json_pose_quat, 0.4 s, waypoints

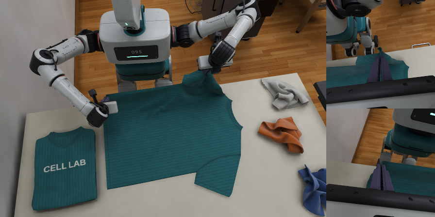R 328 -161 911, -70 -7 -71, -10 99 0, 3. L 267 315 1020, -39 -4 -92, -10 100 0, 5. Base. Camera 887 98 1871, -46 1 -89, 6 100 -2
{"right": {"position": [0.328, -0.161, 0.911], "rotation": [0.379, 0.046, -0.924, 0.021], "gripper": 0.003}, "left": {"position": [0.267, 0.315, 1.020], "rotation": [0.198, 0.049, -0.979, 0.009], "gripper": 0.005}, "base": [0.000, 0.000, 0.000]}

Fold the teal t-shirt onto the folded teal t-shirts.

{"right": {"position": [0.341, -0.160, 0.885], "rotation": [0.404, 0.045, -0.913, 0.021], "gripper": 0.001}, "left": {"position": [0.301, 0.318, 0.984], "rotation": [0.238, 0.049, -0.970, 0.010], "gripper": 0.004}}
